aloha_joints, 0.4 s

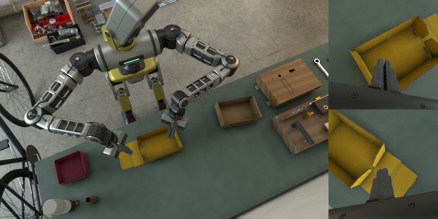R joints 81 55 -76 114 -97 67 10, 471 -144 84, 34 39 -86, 75 -66 0, 0. L joints 85 42 -83 117 -110 67 35, 463 59 85, 41 -37 -83, -68 -74 0, 3. Torso joints 358. Base. Camera 740 -31 1081, -38 10 -92, 33 94 -4
[1.482, 0.740, -1.446, 2.047, -1.928, 1.164, 0.612, 0.02, 1.408, 0.968, -1.332, 1.995, -1.702, 1.171, 0.174, 0.00, 0.358, 0.000, 0.000, 0.000]

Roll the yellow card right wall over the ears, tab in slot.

[1.421, 0.704, -1.460, 1.891, -1.754, 1.064, 0.144, 0.00, 1.359, 1.068, -1.346, 2.116, -1.920, 1.150, 0.532, 0.00, 0.358, 0.000, 0.000, 0.000]
